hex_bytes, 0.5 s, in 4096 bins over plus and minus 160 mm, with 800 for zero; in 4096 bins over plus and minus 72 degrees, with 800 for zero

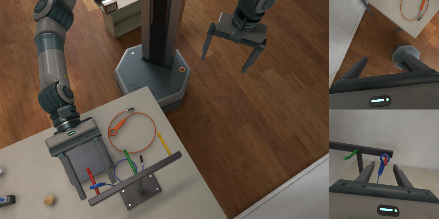R -128 626 73, 47 26 -84, -87 0 -49, 70. L 239 593 465, 0 100 0, -95 0 32, 128. Camera 889, 7 90 43, 100 -7 0

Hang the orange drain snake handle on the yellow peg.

7E87F45988017F781174B800800800800800800000
